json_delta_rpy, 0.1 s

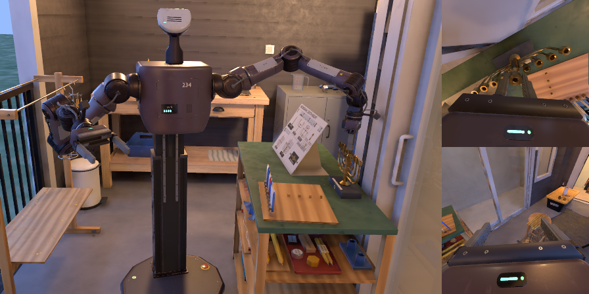R 493 -265 324, 77 54 -34, 58 -81 3, 110. L 254 733 209, 3 1 -100, 70 -72 1, 27. Base. Camera 1600 -259 725, -90 27 -33, 28 96 4

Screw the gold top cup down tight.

{"left": {"position": {"x": 0.1, "y": -0.3, "z": -0.2}, "rotation": {"roll": -0.1, "pitch": 0.0, "yaw": -1.0}, "grip": 0.19}}
